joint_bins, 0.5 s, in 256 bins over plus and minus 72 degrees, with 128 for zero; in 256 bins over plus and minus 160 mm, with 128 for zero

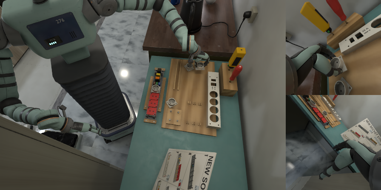R joints 34 29 -38 101 75 -82 12, 438 -50 109, 0 0 -100, 47 88 0, 81, tips 13 -10 103, 18 89 104, 3 90 105. L joints -16 71 -1 93 54 -79 110, 299 654 80, 0 1 -100, -26 -96 -1, 36, tips 13 -15 104, 18 -63 105, 3 -64 105. Torso joints 370. Base. Camera 769 163 819, -50 12 -86, 38 92 -9

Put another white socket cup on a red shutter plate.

128 128 128 128 128 128 128 255 128 128 128 128 128 128 128 128 128 137 116 117 159 128 88 159 67 128 128 128 128 128 128 128 129 128 128 128 128 128
